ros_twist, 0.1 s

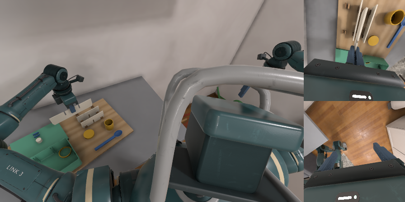R 330 -454 276, 0 0 -100, 0 -100 0, 110. L 488 347 133, 0 0 -100, -87 -49 0, 3. Base. Camera -34 143 725, 64 -22 -74, -24 -97 9

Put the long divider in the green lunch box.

right_twist: {linear: {x: 0.000, y: 0.000, z: 0.000}, angular: {x: 0.00, y: 0.00, z: 0.00}}
right_gripper: {position: 0.110}
left_twist: {linear: {x: -0.215, y: 0.091, z: 0.004}, angular: {x: 0.00, y: 0.00, z: 0.00}}
left_gripper: {position: 0.000}
cmd_vel: {linear: {x: 0.000, y: 0.000}, angular: {z: 0.00}}
